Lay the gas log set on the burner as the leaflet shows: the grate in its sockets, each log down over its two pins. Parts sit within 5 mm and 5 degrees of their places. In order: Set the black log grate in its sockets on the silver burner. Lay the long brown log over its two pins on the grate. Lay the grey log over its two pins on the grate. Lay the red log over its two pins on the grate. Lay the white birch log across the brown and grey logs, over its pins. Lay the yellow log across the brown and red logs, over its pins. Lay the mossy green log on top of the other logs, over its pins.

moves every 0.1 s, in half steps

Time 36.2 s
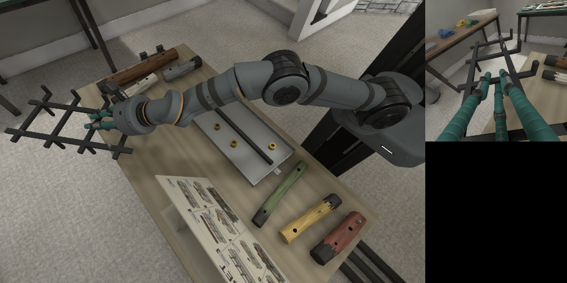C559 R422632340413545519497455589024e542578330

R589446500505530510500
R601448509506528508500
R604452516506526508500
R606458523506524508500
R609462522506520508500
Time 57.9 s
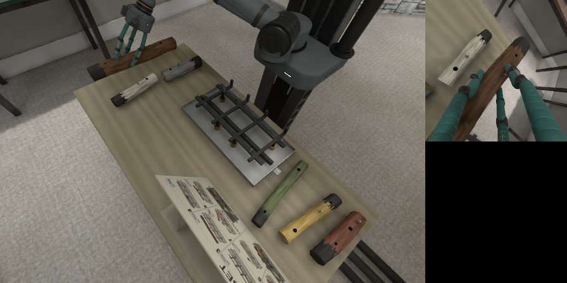C559 R415653439450576459442435451060e499578440

R524480485503510499500
R544474470503518497500
R561472457503526497500
R573474446503532497500
R581476443501534496500
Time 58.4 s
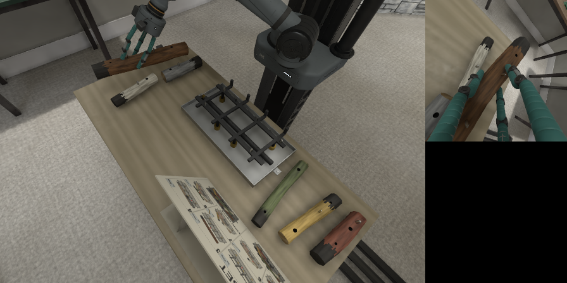C559 R426648431442576471433436464060e517567427

R585478442502534494500
R584482444502534494500
R583482441501534496500
R584484440501534496500
R586484440502534494500
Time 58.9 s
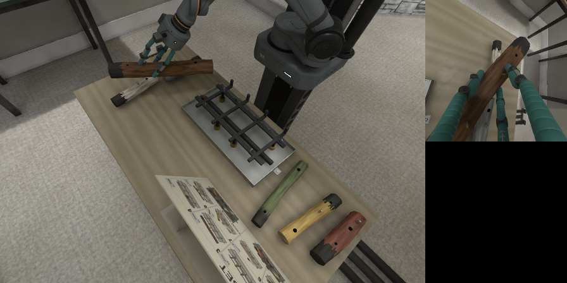C559 R448644415437577494424436490060e541551411

R584486440499534496500
R581490441499534496500
R583494441499534496500
R582498443501534496500e536476443
R582500443499534496500e535486446
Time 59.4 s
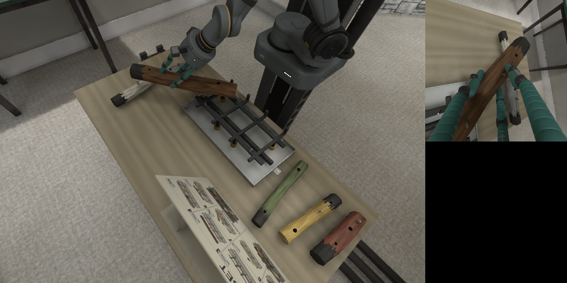C559 R468642401439578513424437515060e555541395

R587498441499534496500e535484446
R582498443499534497500e524492447
R583500441499534497500e524498447
R583500441499534496500e524506449
R584500440499534496500
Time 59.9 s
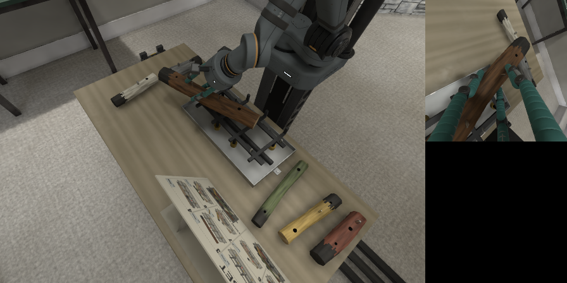C559 R491642386448578534433438541060e563540380

R582502439499534497500
R574504445498532499500
R565506452496526499500
R546510465497518497500
R527514477499512497500
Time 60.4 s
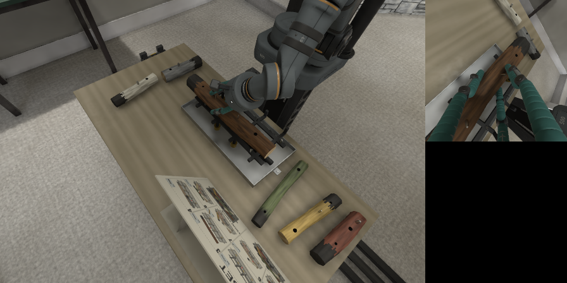C559 R512644371462579548448439560060e567544368

R510508489
hold
hold
hold
R500496500496500499500
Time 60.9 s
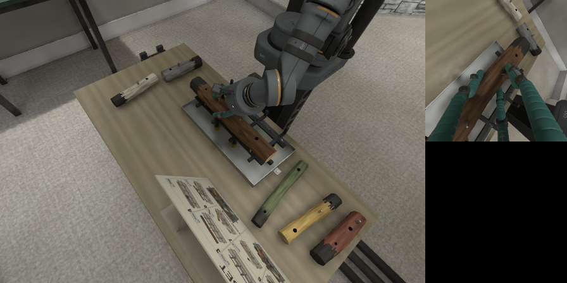C559 R514646370463579549450439561060e567545366

hold
hold
hold
hold
R501500496496500499500
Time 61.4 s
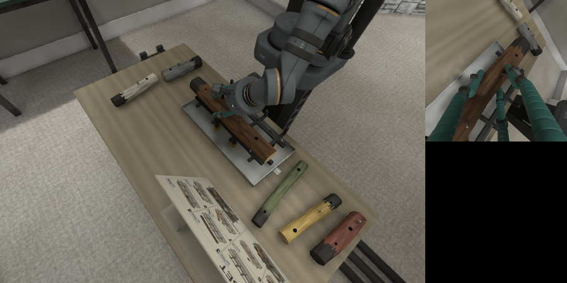C559 R513646370463580548450440562060e567545366

R499504496
R497506495496500501500
R498506493496500501500
R502506494
R501506496496500499500
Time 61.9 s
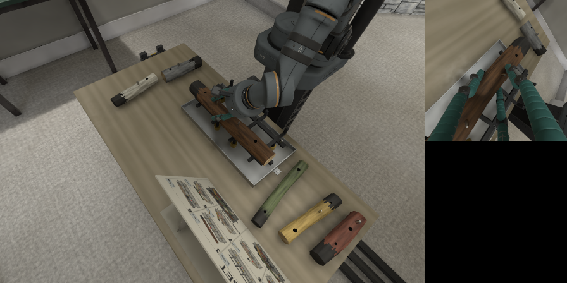C559 R513649368463581546450441563060e566546366

R500508500
R501508503
R502506501
R503506499
R503506499
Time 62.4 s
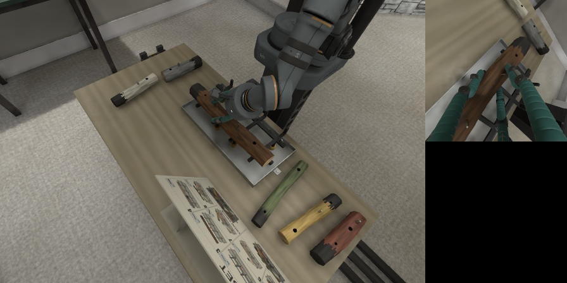C559 R513652369463581546450441564060e565547364

R502506501
R502506501
R502506501
hold
hold
R500496500
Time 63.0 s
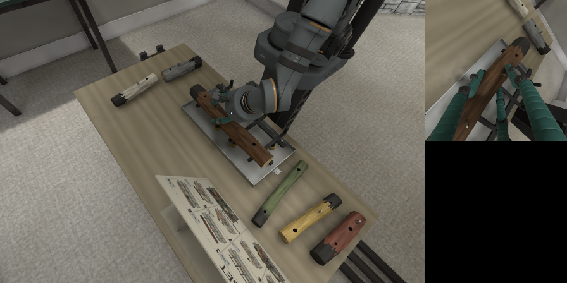C559 R513653369462580546450441563060e564548363

hold
hold
R502496501498500499500
R500500500500500500522
hold
hold
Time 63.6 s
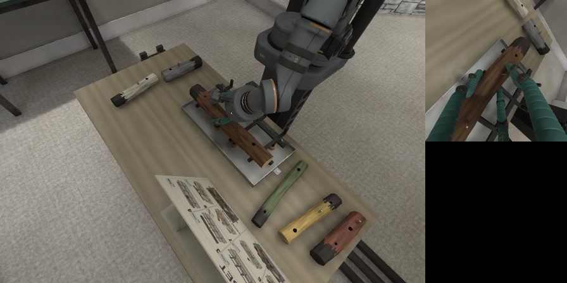C559 R513653369462580546451440563071e564549363

hold
hold
R502500501
R503496499
R506486494
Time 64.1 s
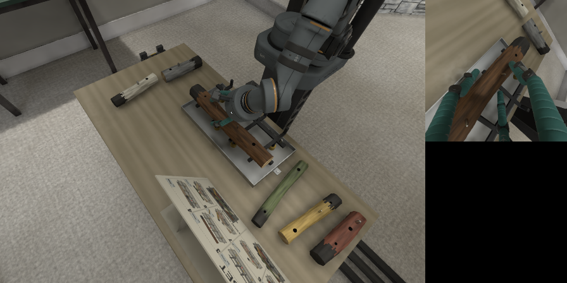C559 R513653369463581546451441564082e564548363

R508472488
R510454484
R508444484498498499500
R493452489499494497500
R473464499499488497500
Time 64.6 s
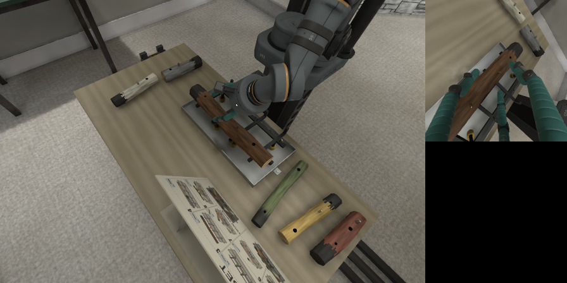C559 R514641365462581544448442562082e569543367

R451476509497478497500
R435484516496470494497
R428490524496466494500
R427496530495464496500
R432502534497462497500
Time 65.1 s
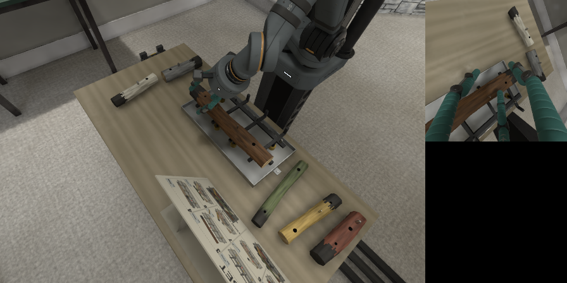C559 R496638371455585528429447546079e564537377

R439506538497462497500
R442508546496462499500
R449506552496462501500
R457506559497462501500
R462506568497464501500
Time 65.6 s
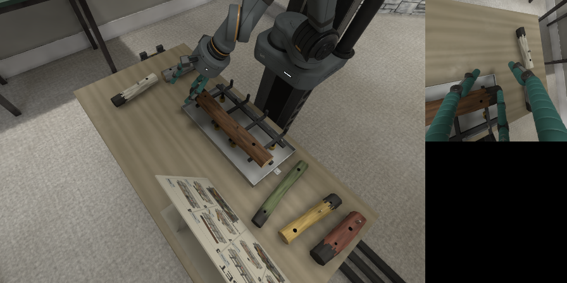C559 R481640385448585509417448519079e558534389

R469508574497464501500
R475508580499462502500
R485508590499462504500
R493508597498464506500e474502563
R502510602498466506500e466506569
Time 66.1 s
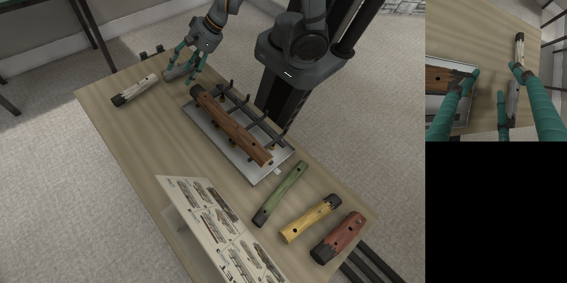C559 R477642409446583490417445491079e552534404

R503512604500466506500
R514514604498468506500
R520512604498472506500
R524512603500474506500e465516592
R527514602500476506500e462516599
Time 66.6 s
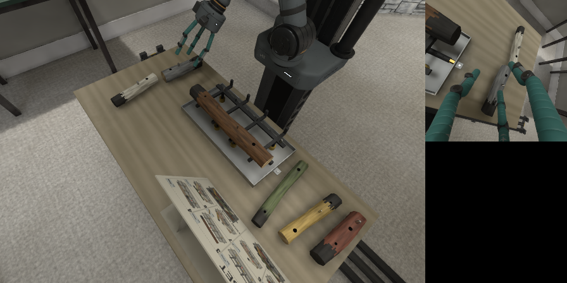C559 R482645438446580474426440469079e543538427

R529516603498478506500e467520605
R532518599498478506500e476524604
R533518589501482504500e485528594
R530520573501486504500e495526578
R521518551499490502500
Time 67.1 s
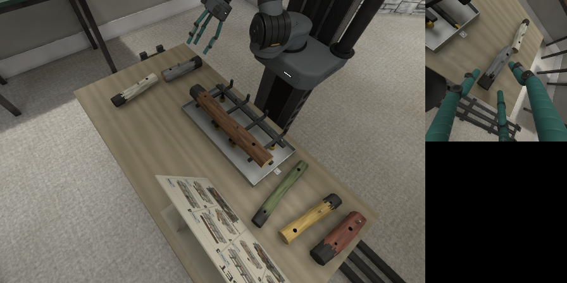C559 R490650461447577464435436458079e538545453

R513514532499494502500
R506506515
hold
hold
hold
hold
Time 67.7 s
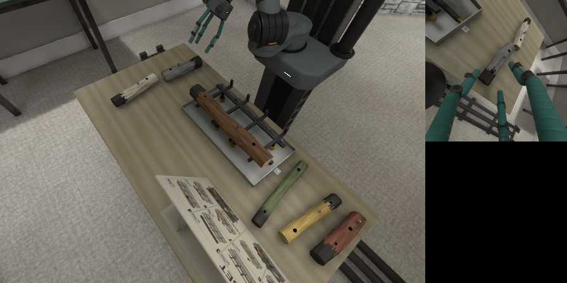C559 R491651464448577463437436457079e538547458

R488506492
R475510481
R458518469503500499500
R444524460
R437530456502500501500
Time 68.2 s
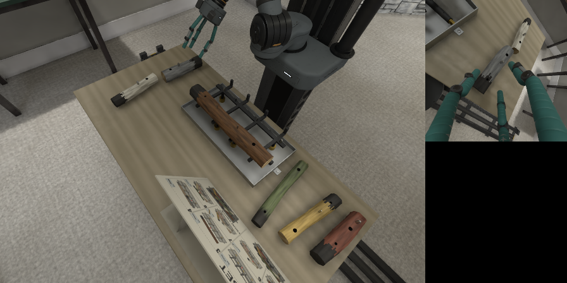C559 R483655458448577464436437456079e533549455

R440538459
R452552467
R468560476
R479552487
R488538492
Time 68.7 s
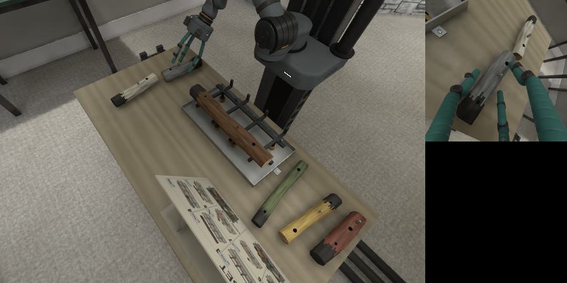C559 R472667450448577463437436456079e523558455

R494518498
R498506499
hold
R502500501502500501460
R502500501502500501460
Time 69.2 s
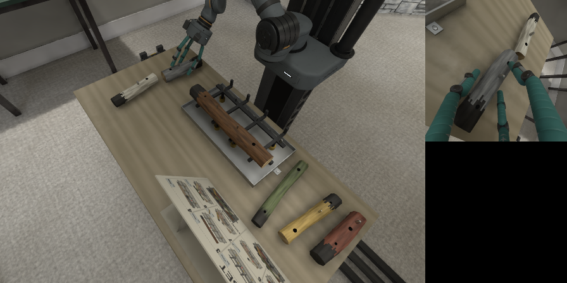C559 R470671450448577464437437456079e522560455

R500500500500502500460
R500500500500500500460
R500500500500500500460
R500500500500500500460
R500500500500500500460
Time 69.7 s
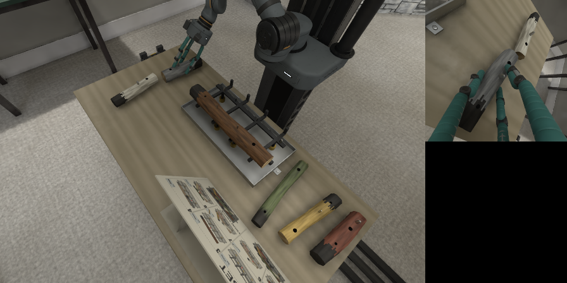C559 R471671450447577465437437456058e523560455

R500500500500500500460
hold
hold
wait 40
R498498499
R498488499
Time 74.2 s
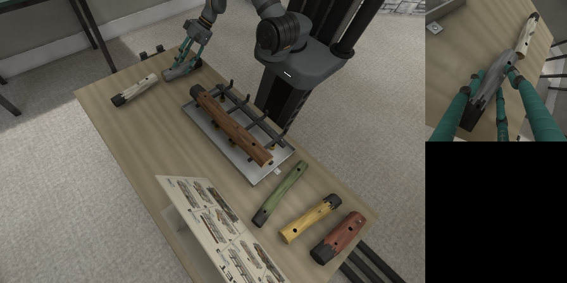C559 R471671450447577465437437456057e523560455

R500476500
R502460501
R501448503
R499442502
R498444499
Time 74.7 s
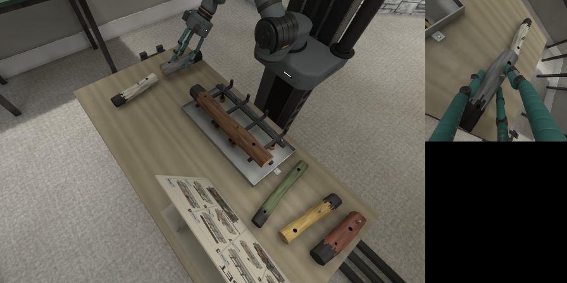C559 R471662450447578465436437456057e525552451

R500456500
R500470500
R500484500
hold
hold
